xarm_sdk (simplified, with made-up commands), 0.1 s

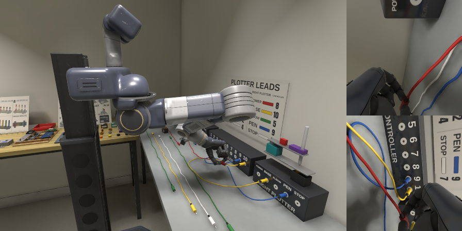R 452 -144 69, 22 -62 -76, 95 30 3, 2, tips 18 35 106, 19 57 108, 6 45 63, -10 43 56, -22 42 51. L 479 580 70, -11 76 -64, -98 -17 -4, 1, tips 17 -35 107, 19 -57 108, 6 -44 63, -10 -43 56, -22 -42 51. Base. Camera 39 -736 486, 29 92 -27, 95 -30 -1
right.set_servo_cartesian([452.0, -143.8, 69.1, 177.6, 40.8, 106.2])
right.set_gripper_position(13)
right.move_thumb(17.7, 34.5, 106.4)
right.move_index(18.8, 57.0, 108.0)
right.move_middle(6.5, 45.2, 62.7)
right.move_ring(-10.0, 42.8, 56.1)
right.move_little(-22.0, 42.2, 50.7)
left.set_servo_cartesian([478.9, 580.3, 70.5, -176.5, 50.3, -77.4])
left.set_gripper_position(8)
left.move_thumb(17.3, -34.9, 106.5)
left.move_index(18.6, -57.1, 108.2)
left.move_middle(6.4, -44.5, 63.0)
left.move_ring(-10.4, -43.1, 55.6)
left.move_little(-21.8, -41.6, 51.3)
base.move(0.0, 0.0, 0.0)

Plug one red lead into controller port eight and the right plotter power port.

right.set_servo_cartesian([454.1, -173.2, 69.5, 177.0, 40.7, 110.3])
right.set_gripper_position(0)
right.move_thumb(18.6, 43.6, 101.5)
right.move_index(20.6, 48.0, 102.9)
right.move_middle(6.5, 44.8, 62.6)
right.move_ring(-10.2, 42.3, 56.0)
right.move_little(-21.5, 41.8, 51.0)
left.set_servo_cartesian([478.8, 546.1, 70.5, -176.7, 50.3, -78.1])
left.set_gripper_position(0)
left.move_thumb(19.4, -54.7, 93.5)
left.move_index(22.4, -38.1, 95.1)
left.move_middle(6.5, -44.5, 63.1)
left.move_ring(-10.2, -42.6, 55.6)
left.move_little(-21.3, -41.5, 51.3)
base.move(0.2, 0.0, 0.0)
